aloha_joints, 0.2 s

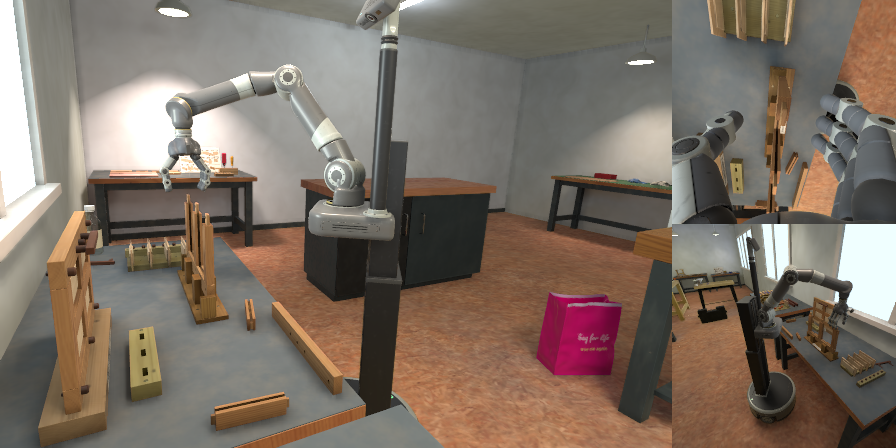R joints 23 32 33 84 -43 84 131, 650 -8 357, -2 -3 -100, -80 -60 3, 96, tips 0 -66 176, 30 54 178, 0 53 178, -30 52 178. Torso joints 872. Base. Camera -32 1397 567, 8 -97 -22, -99 -9 5
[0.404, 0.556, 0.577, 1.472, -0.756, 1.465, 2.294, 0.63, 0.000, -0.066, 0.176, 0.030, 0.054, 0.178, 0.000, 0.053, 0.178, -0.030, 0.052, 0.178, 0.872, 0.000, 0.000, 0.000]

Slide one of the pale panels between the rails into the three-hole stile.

[0.419, 0.595, 0.589, 1.443, -0.793, 1.455, 2.159, 0.50, 0.000, -0.055, 0.176, 0.030, 0.042, 0.178, 0.000, 0.041, 0.178, -0.030, 0.040, 0.178, 0.872, 0.000, 0.000, 0.000]
